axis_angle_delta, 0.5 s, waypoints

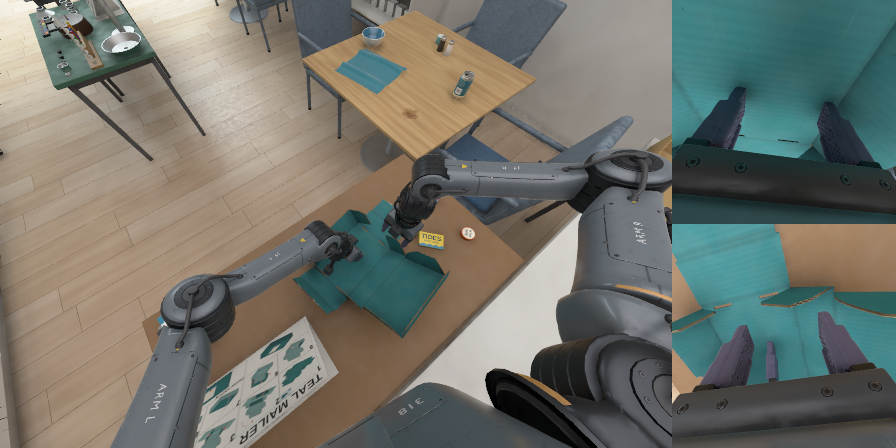R 378 -314 133, 0 1 -100, -95 -32 -1, 68. L 430 -192 19, 13 -37 -92, 95 32 0, 76. Base. Camera 216 -26 807, 38 -18 -91, -42 -91 0

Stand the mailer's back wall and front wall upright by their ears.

right position: -0.3 -0.3 -0.9; rotation: -0.01 0.04 1.00 0.5
left position: -0.5 0.6 -1.1; rotation: 0.93 0.31 -0.20 1.1; gripper: 7.6
base: 0.0 0.0 0.0
